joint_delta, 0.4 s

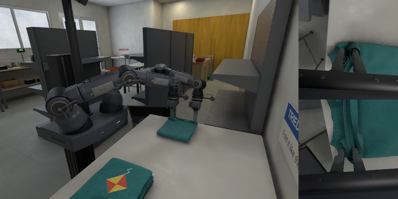R joints -49 89 2 32 -15 74 56, 451 290 841, 0 0 -100, 0 -100 0, 17. L joints 40 67 60 64 -62 77 -160, 595 293 840, 0 -25 -97, 10 -96 24, 18. Torso joints 503. Base. Camera 770 -631 1302, -44 83 -33, 89 46 -3

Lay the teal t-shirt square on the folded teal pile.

R503459514533512473497500 L487467498495506529508500 B500500500
